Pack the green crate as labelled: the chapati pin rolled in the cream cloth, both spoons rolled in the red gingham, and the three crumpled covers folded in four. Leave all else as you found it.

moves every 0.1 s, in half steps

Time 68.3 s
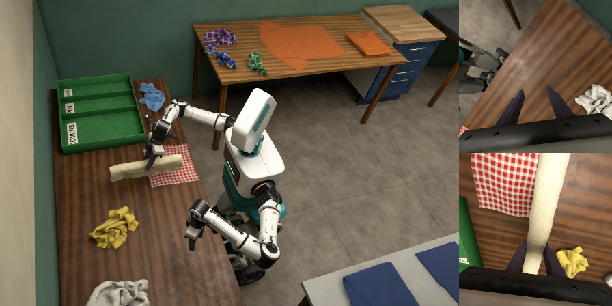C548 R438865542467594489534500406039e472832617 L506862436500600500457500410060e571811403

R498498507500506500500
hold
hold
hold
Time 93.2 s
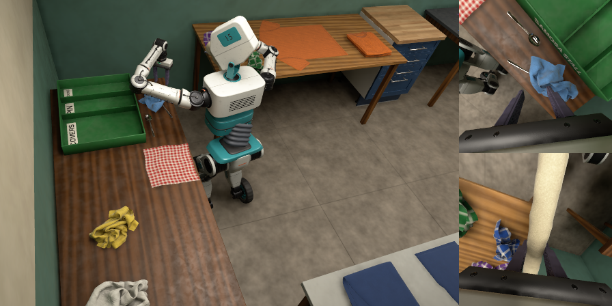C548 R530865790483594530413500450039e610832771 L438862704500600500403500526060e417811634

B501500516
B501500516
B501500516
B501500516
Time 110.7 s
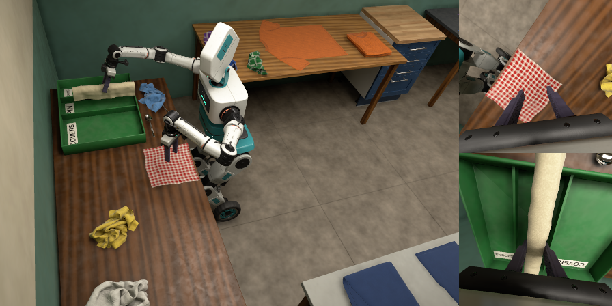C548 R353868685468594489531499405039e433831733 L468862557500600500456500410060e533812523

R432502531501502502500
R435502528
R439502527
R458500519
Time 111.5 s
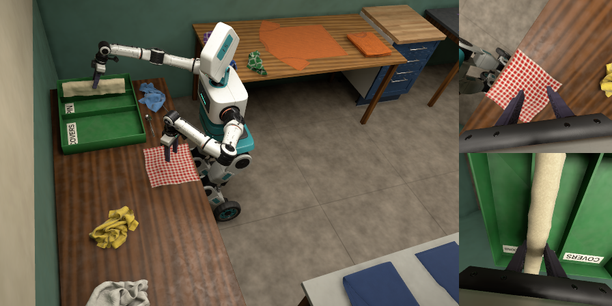C548 R338868692467594490530500405039e431825718 L468862557500600500456500410060e533812523

hold
hold
hold
hold
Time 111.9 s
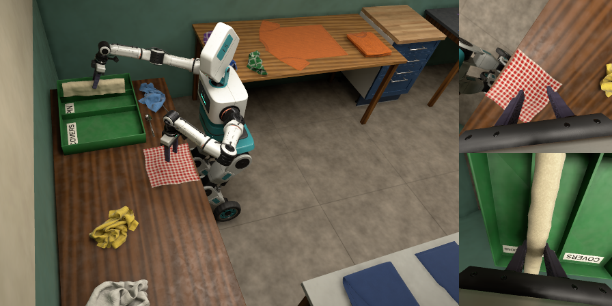C548 R338868692467594490530500405039e431824718 L468862557500600500456500410060e533812523

hold
hold
hold
hold
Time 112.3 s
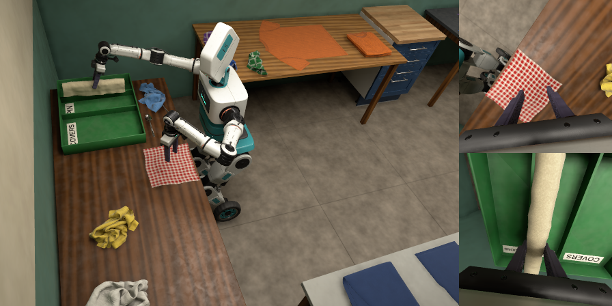C548 R338868692467594490530500405039e431824718 L468862557500600500456500410060e533812523

hold
hold
hold
hold
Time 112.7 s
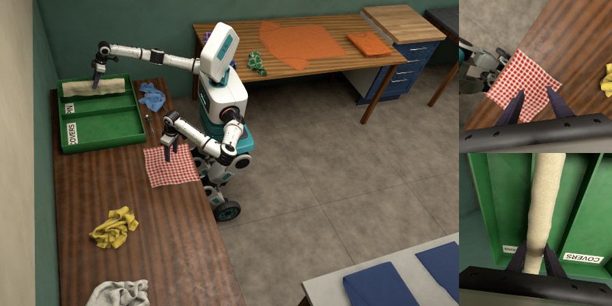C548 R338868692467594490530500405039e431824718 L468862557500600500456500410060e533812523

hold
hold
hold
R500520500
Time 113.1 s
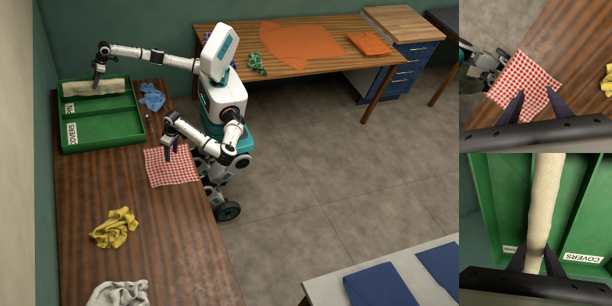C548 R338869692467594489530500405039e431824718 L468862557500600500456500410060e533812523

R500542500
R500550500
R500546500
R502546499
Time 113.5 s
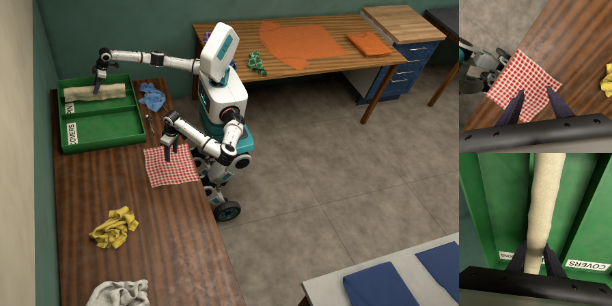C548 R338880692467594490530500405039e431831721 L468862557500600500456500410060e533812523

R502544499e499518511
R501532496
R502518493500500500500
R503512491
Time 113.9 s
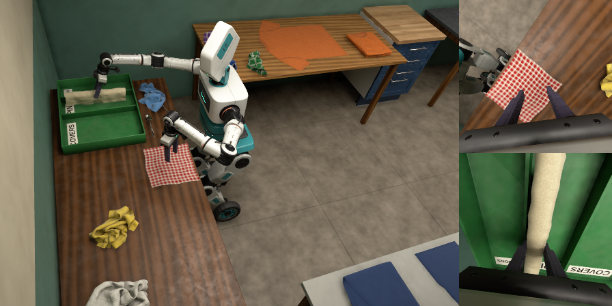C548 R339886691467594490530500405039e431834722 L468862557500600500456500410060e533811523

R503510491
R503510491
R504510493
R505510488
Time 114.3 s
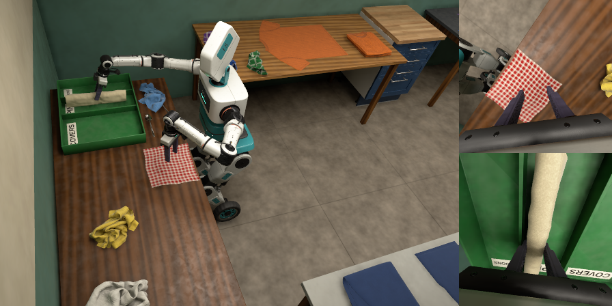C548 R339889689467594490530500405039e431836722 L468862557500600500456500410060e533811523

R505510488
R506510486
R506510486
R506512486
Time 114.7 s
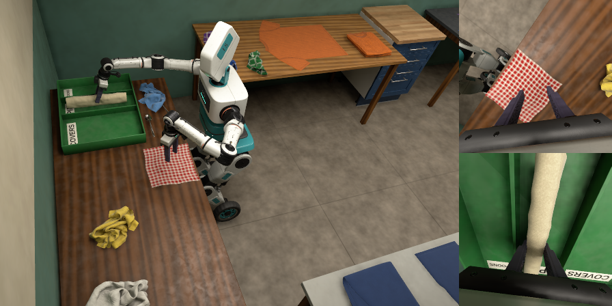C548 R341892686467594490530500405039e431838722 L468862557500600500456500410060e533811523

R506512486
R504510486
R504510486
R506510486
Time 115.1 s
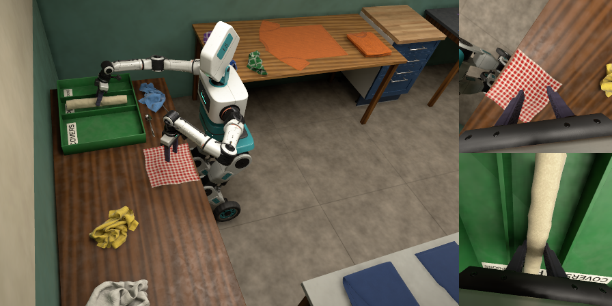C548 R342894682467594490530500405039e431839721 L468862557500600500456500410060e533811523

R506510486
R504508486
R504508486
R506510486
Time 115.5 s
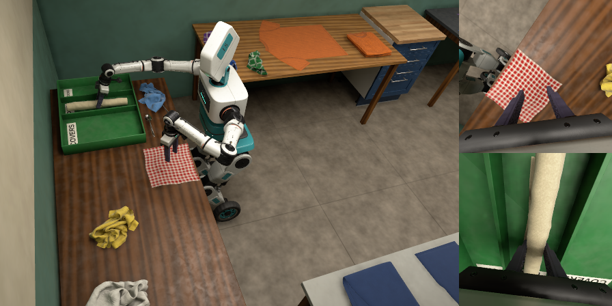C548 R343897679467594490530500405039e431841720 L468862557500600500456500410060e533811523

R506510486
hold
hold
hold
hold
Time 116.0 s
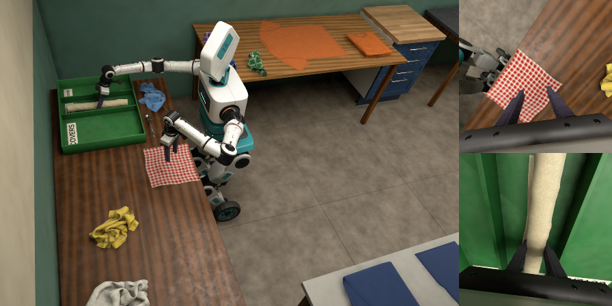C548 R343898678467594490530500405039e431841720 L468862557500600500456500410060e533811523

R501502498
R501504498
R501504498
R501506498
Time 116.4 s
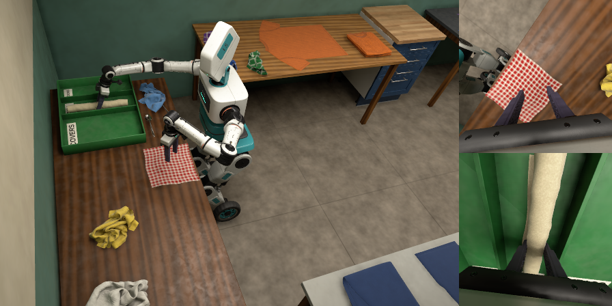C548 R343898677467594490530500405039e431842720 L468862557500600500456500410060e533811523

hold
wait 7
R499504498500500500510
R499502498500500500511
hold
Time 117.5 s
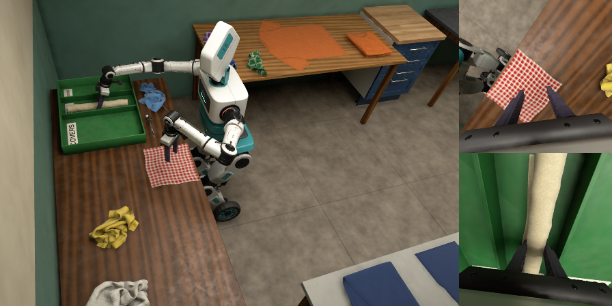C548 R343898677467594490530500405043e431842720 L468862557500600500456500410060e533811523

hold
hold
R501498502500500500510
hold
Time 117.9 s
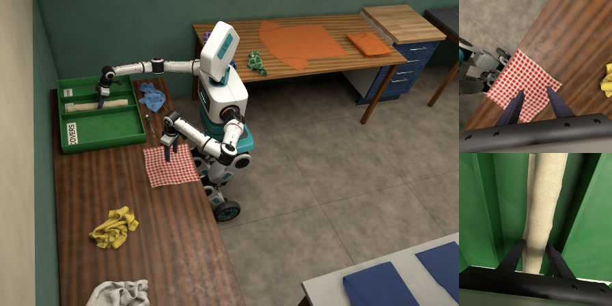C548 R344899677467594490530500405060e431842720 L468862557500600500456500410060e533811523

hold
hold
hold
hold
R504486501
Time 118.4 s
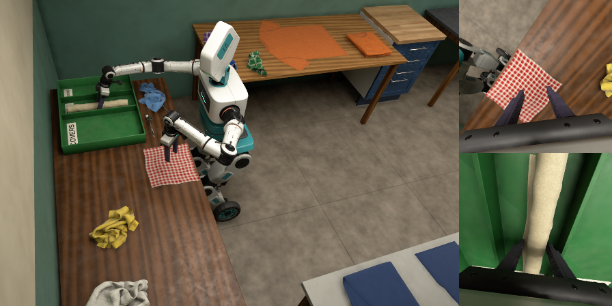C548 R344898677467594490530500405060e431842720 L468862557500600500456500410060e533811523

R509472501
R509468503
R512470505
R511470503
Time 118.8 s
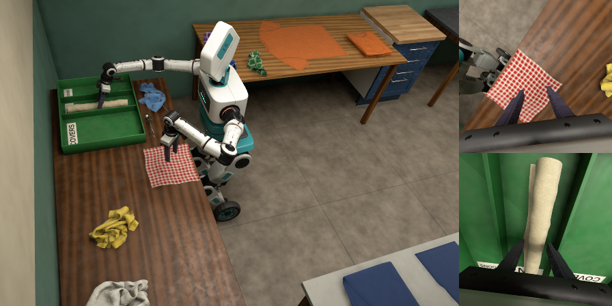C548 R346892678467594490530500405060e432840723 L468862557500600500456500410060e533811523

R512468505
R510468505
R511468503
R513460502
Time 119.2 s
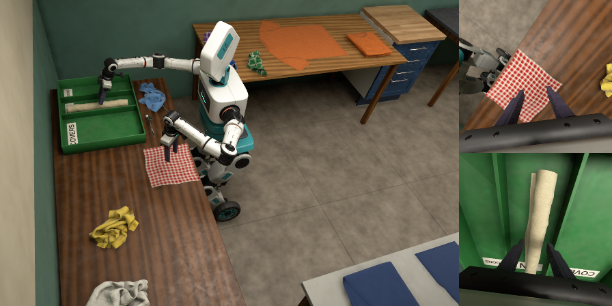C548 R348885679467594490530500405060e432838726 L468862557500600500456500410060e533811523

R516452505
R519448507
R518448505
R518448505
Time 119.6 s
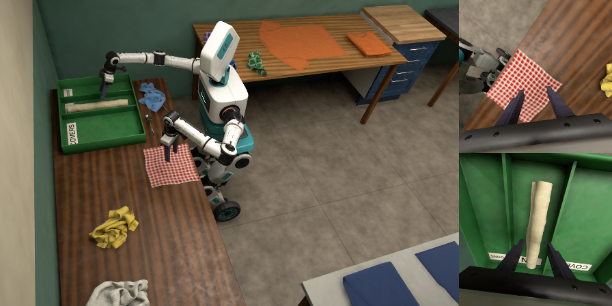C548 R352873680467594490530500405060e432834729 L468862557500600500456500410060e533811523

R516452505
R509472503
R504492501
hold
